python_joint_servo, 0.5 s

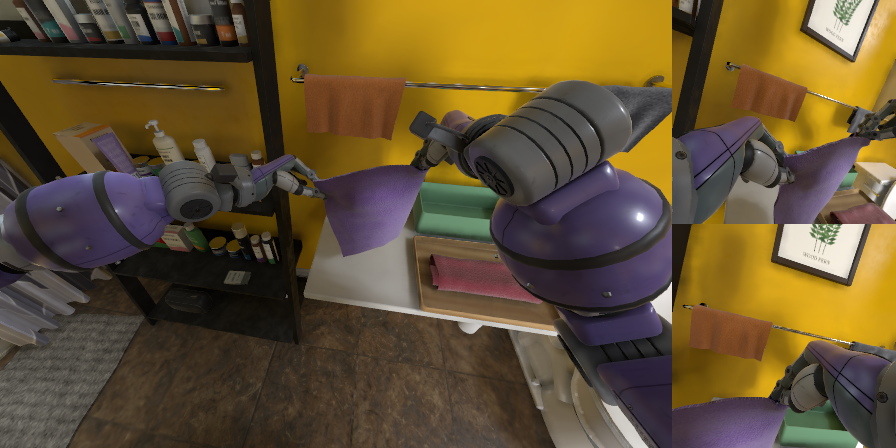R joints 77 24 -35 130 13 -103 67, 546 -78 336, 47 28 -84, 87 -29 39, 0, tips 12 47 122, 23 44 123, 7 62 125, -10 43 56. L joints 81 67 -62 119 59 -19 74, 532 101 265, 14 -82 -55, -97 0 -24, 0, tips 16 -39 126, 27 -48 125, 8 -48 125, -10 -43 55. Torso joints 411. Base. Head 9 45. Camera 174 13 534, 70 11 -70, 16 -99 0
right.servo_j([1.352, 0.420, -0.603, 2.274, 0.226, -1.789, 1.166])
right.gripper.move(0.000)
right.move_thumb(0.012, 0.047, 0.122)
right.move_index(0.023, 0.044, 0.123)
right.move_middle(0.007, 0.062, 0.125)
right.move_ring(-0.010, 0.043, 0.056)
left.servo_j([1.415, 1.162, -1.083, 2.081, 1.023, -0.331, 1.288])
left.gripper.move(0.000)
left.move_thumb(0.016, -0.039, 0.126)
left.move_index(0.027, -0.048, 0.125)
left.move_middle(0.008, -0.048, 0.125)
left.move_ring(-0.010, -0.043, 0.055)
torso.move(0.411)
base.move(0.000, 0.000, 0.000)
head.move(0.161, 0.779)

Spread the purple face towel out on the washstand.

right.servo_j([1.342, 0.387, -0.680, 2.256, 0.114, -1.906, 1.214])
right.move_thumb(0.017, 0.061, 0.116)
right.move_index(0.021, 0.038, 0.121)
right.move_middle(0.006, 0.054, 0.121)
right.move_ring(-0.010, 0.042, 0.056)
left.servo_j([1.537, 1.173, -1.028, 2.165, 0.931, -0.647, 1.299])
left.move_thumb(0.017, -0.064, 0.116)
left.move_index(0.021, -0.037, 0.120)
left.move_middle(0.005, -0.039, 0.120)
head.move(0.163, 0.779)
